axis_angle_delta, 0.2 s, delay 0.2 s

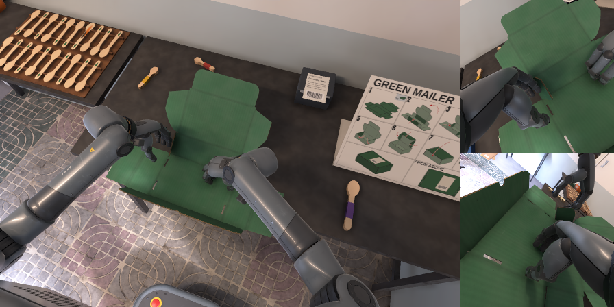R 539 -42 799, 0 0 -100, 12 99 0, 44, tips 17 16 123, 26 76 124, 6 77 124, -15 73 121. L 562 160 853, -18 -23 -96, -98 12 16, 50, tips 17 -13 124, 27 -80 125, 6 -80 125, -16 -80 121. Base. Camera 210 -183 1659, 45 15 -88, 32 -95 0

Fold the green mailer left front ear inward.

right position: 0.0 -0.2 -0.9; rotation: -0.79 0.55 0.28 0.3; gripper: 4.6; thumb: -0.1 0.0 0.0; index: 0.0 0.2 0.0; middle: 0.0 0.0 0.1; ring: 0.0 0.0 0.0
left position: 0.0 2.7 0.1; rotation: -0.12 0.98 -0.15 0.3; gripper: 5.0; thumb: 0.0 0.0 0.0; index: 0.0 0.0 -0.1; middle: 0.0 0.0 0.0; ring: 0.0 0.0 0.0
base: 0.0 0.0 0.0
